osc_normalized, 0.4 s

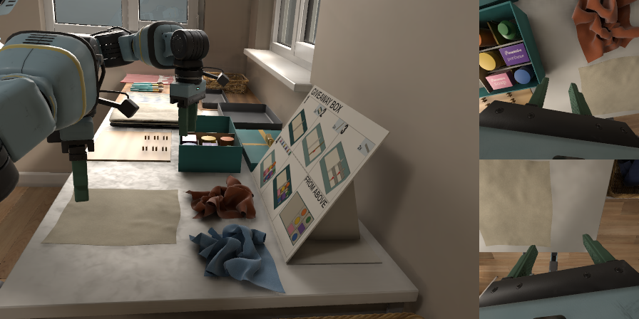R 391 -150 144, 0 0 -100, 24 -97 0, 89. L 579 186 143, 0 0 -100, -44 -90 0, 40. Base. Camera 552 -815 444, 15 92 -35, 99 -14 7

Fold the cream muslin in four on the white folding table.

[-0.078, 0.049, -0.049, 0.001, -0.001, 0.436, -0.42, -0.317, -0.093, -0.036, 0.000, 0.001, -0.345, 0.27, 0.000, 0.000, 0.000]
